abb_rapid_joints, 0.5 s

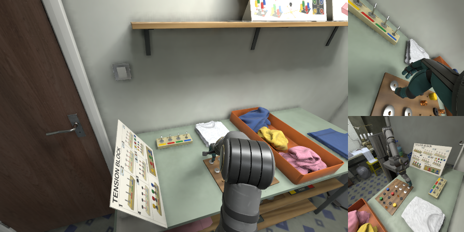R joints 23 20 -7 114 42 11 -47, 482 -207 862, 0 0 -100, 94 -35 0, 36, tips 13 15 104, 20 63 105, 5 63 105. Torso joints 490. Base. Camera 25 135 1482, 80 -22 -56, -27 -96 0
MoveAbsJ [23.3,20.5,-7.0,114.5,41.7,11.3,-47.4], vmax, fine, tool0;
g_MoveTo 35.5;
Set_thumb [12.9,15.0,104.3];
Set_index [20.4,63.2,105.3];
Set_middle [5.0,63.2,105.3];
Set_torso [490.5];
Set_base [0.0,0.0,0.0];

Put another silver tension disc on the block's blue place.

MoveAbsJ [36.1,26.3,7.0,114.9,47.9,3.9,-57.3], vmax, fine, tool0;
Set_thumb [13.0,14.8,104.3];
Set_index [20.3,63.0,105.3];
